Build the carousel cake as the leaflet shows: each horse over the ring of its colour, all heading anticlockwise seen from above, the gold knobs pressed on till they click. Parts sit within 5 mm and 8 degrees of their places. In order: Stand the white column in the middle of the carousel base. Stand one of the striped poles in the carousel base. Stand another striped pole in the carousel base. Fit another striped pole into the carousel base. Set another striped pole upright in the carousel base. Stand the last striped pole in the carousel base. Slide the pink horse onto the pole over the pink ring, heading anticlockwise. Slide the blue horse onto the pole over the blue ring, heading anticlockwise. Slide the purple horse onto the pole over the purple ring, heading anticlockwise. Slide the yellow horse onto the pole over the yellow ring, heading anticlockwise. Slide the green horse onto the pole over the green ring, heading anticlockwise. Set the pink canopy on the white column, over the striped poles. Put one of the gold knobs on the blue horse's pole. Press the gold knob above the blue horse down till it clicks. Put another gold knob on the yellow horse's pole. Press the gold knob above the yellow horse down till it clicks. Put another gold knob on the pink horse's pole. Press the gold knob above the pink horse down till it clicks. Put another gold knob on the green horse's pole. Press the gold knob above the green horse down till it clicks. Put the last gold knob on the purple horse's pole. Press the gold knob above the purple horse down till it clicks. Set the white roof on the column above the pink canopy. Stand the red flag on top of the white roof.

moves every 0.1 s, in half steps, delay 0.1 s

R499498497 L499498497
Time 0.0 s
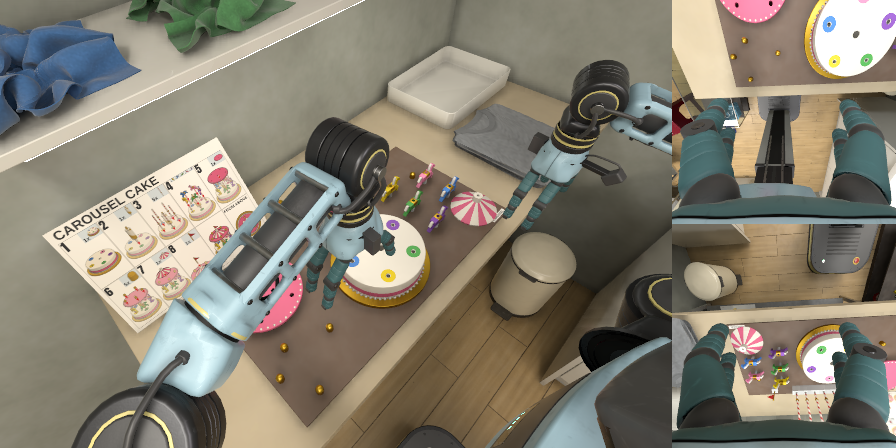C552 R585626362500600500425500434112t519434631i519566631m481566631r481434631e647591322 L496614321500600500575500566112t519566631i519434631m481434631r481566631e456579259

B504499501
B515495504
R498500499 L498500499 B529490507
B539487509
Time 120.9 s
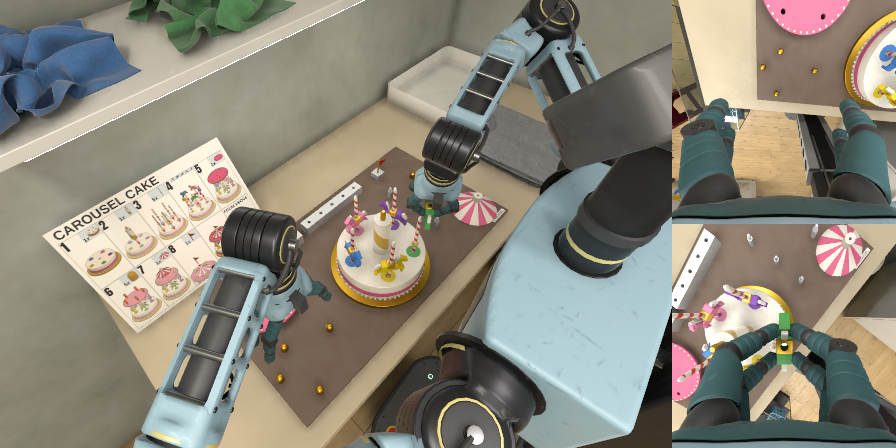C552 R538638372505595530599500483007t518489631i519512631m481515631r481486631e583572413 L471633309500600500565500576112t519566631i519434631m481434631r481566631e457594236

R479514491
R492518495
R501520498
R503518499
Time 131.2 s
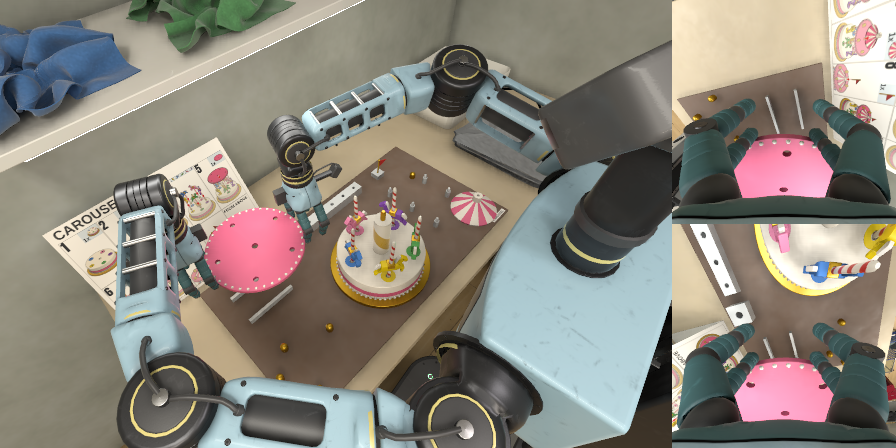C552 R474645370500600501550501413060t518462631i519538631m481538632r481462631e546582395 L421645340499600500449500586059t519538631i519463631m481461631r481538631e452595269

R587460523498498499500 L603460528
R595476523498496499500 L611476531501500498500
R596482524m500499499 L614484531
R599486524 L614486531499500497500
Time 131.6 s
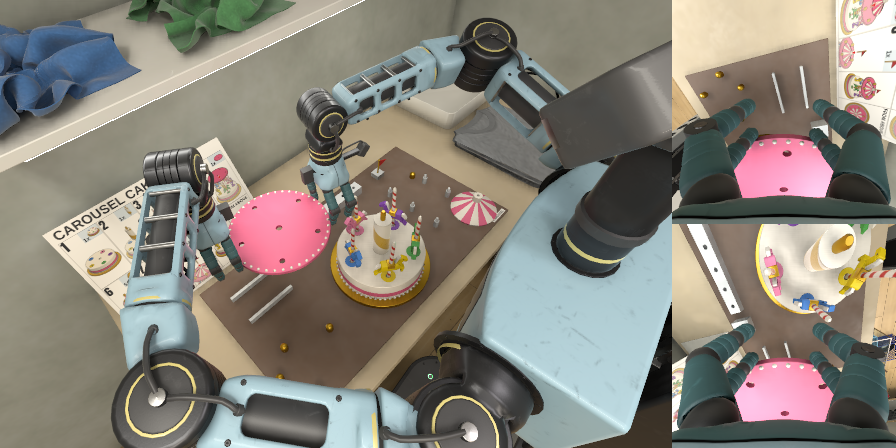C552 R488637375500600500551500414060t518462631i519538631m481538632r481462631e559577405 L436637344499600499449500586059t519538631i519463631m481462631r481538631e452592270

R598486525500498500500 L615486532499500497500
R598486525 L615488532e508486536
R598488525 L614488531501500498500
R597488522 L614488531
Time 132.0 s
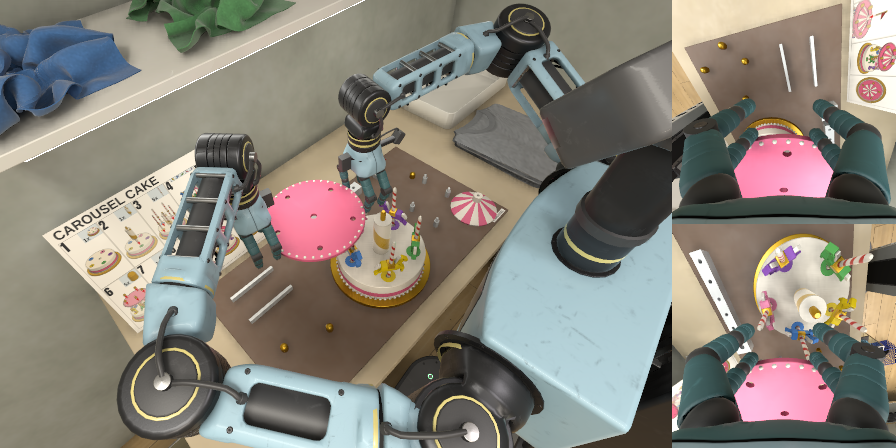C552 R508635381500600501552501415060t518462631i519538631m481538631r481461631e580576414 L456635349499600499448500585059t519538631i519463631m481462631r481538631e453590275

R597488522498498499500 L614488531
R597488522r500501499 L612488529502500497500
R595492523e600516507 L612490529
R590506520500498500500r500502499 L606506528
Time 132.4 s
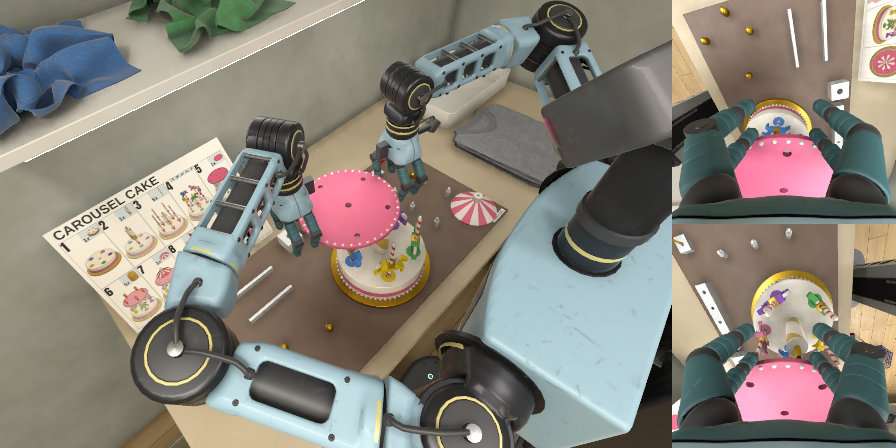C552 R526634386500600500552500415060t518462631i519538631m481538631r481461631e598579418 L474633354499600499447500585059t519538631i519463631m481462631r481538631e455588283

R579522518r500502500 L595524523501500498500
R553536510 L570538517
R528542504 L544542509
R508534495 L523534505
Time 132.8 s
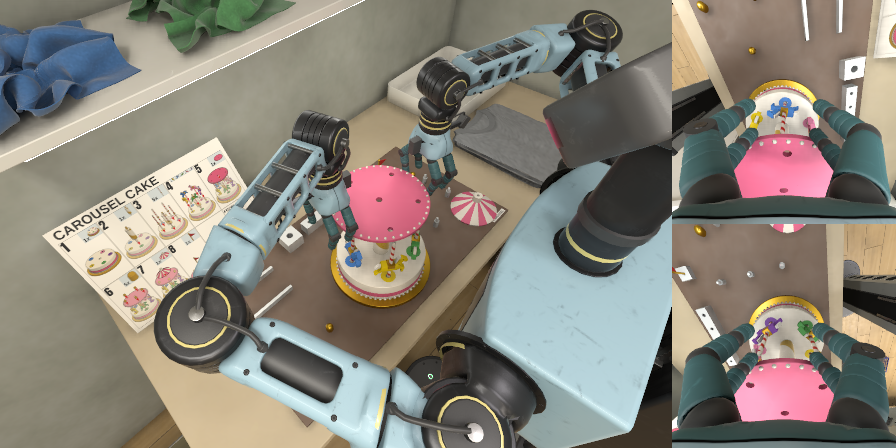C552 R539637390500600500553500415060t518462631i519538631m481538631r481462631e610583418 L487637358499600499447500585059t519538631i519463631m481462631r481538631e457589288

R498522492 L513522501
L509510501m500501499
hold
hold
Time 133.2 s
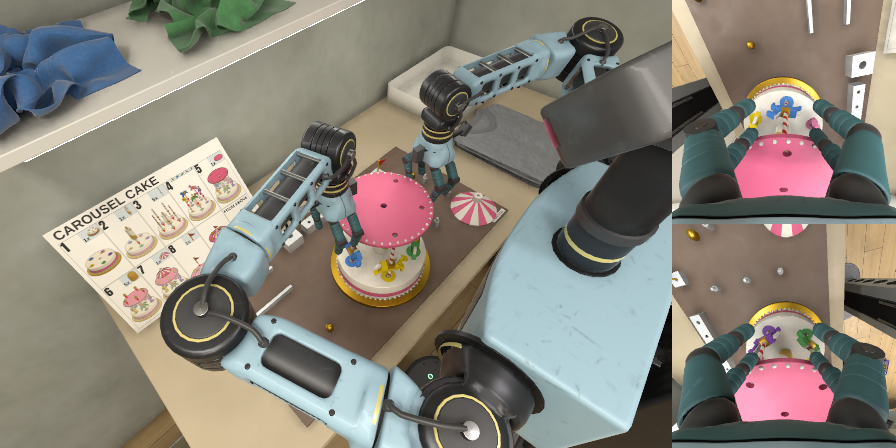C552 R540642391501600500553500415060t518462631i519538631m481538631r481462631e611586418 L489642358499600499447500585059t519538631i519463631m481462631r481538631e457591289

Rm500499501r500502501 Lm500502500
Lr500499499
Rr500503501
hold
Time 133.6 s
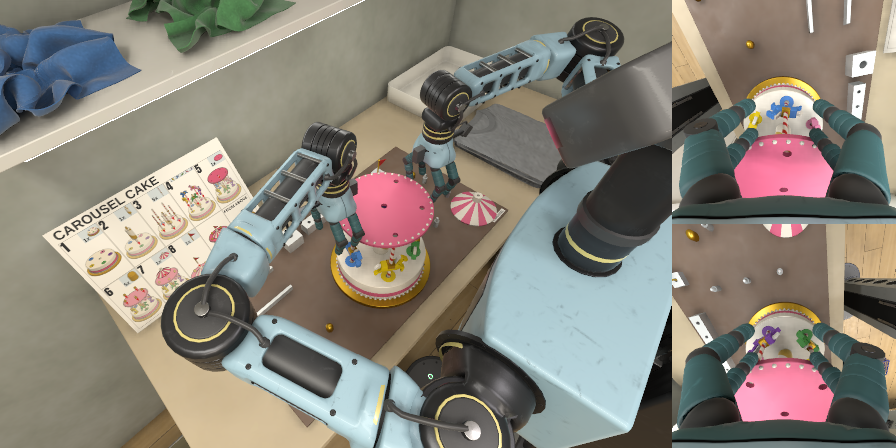C552 R540642391501600500553500415060t518462631i519538631m481538631r481461631e611586418 L489642358499600499447500585059t519538631i519463631m481462631r481538631e457591289

Rr500503500
R494500491 L508502498
R492504490m500498499 L508506498m500502501
R490508489501498503500 L507508497r500499501
R490510489r500502499 L506508499
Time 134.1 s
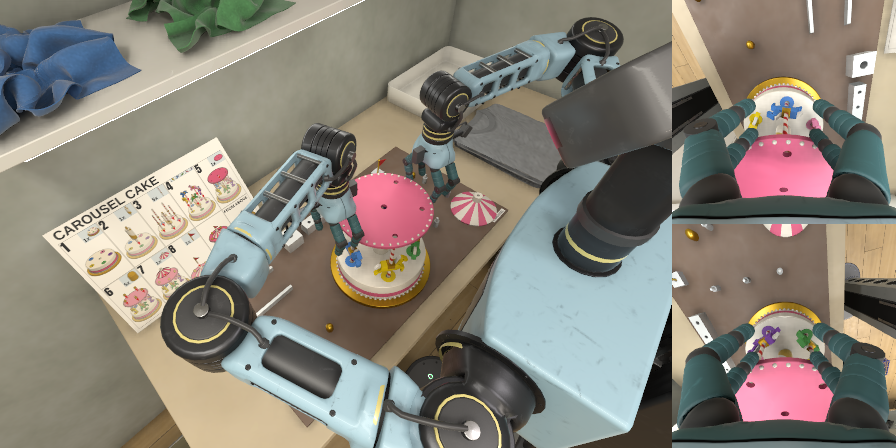C552 R540643390501600500553500415060t518462631i519538631m481539632r481462632e611586418 L489643358499600499447500585059t519538631i519463631m481462631r481538630e457592289

R492510490 L507510500
R494510491 L509510501
R495510492 L509510501
R495510492 L509510501
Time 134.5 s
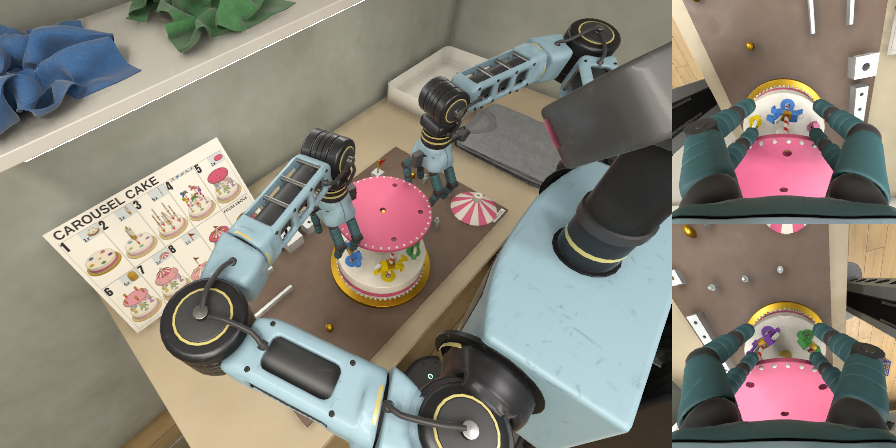C552 R540645390500600501553500415060t518462631i519538631m481538631r481462631e610586418 L488645358499600499447500585059t519538631i519463631m481462632r481538631e457593289

R494510491r500503500 L509510501
R494510491 L509510501m500502499
R494510491 L508510503
R495510492 L508510503
